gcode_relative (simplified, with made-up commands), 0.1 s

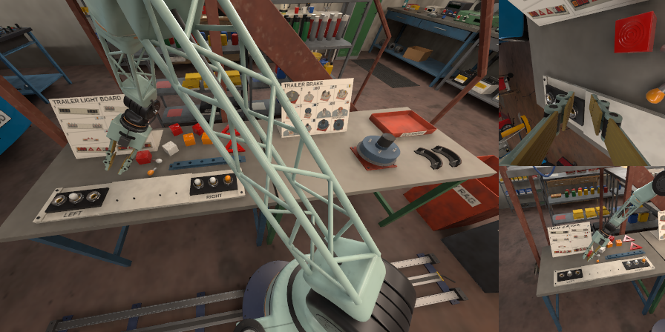R 605 713 104, -17 65 -74, -11 -76 -64, 35. Base. Camera 55 198 675, 63 -9 -77, -15 -99 0

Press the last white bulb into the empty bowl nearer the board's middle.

G91 G1 X10.7 Y-18.8 Z-2.3 A-2.8 B-6.4 C7.8 S35.0
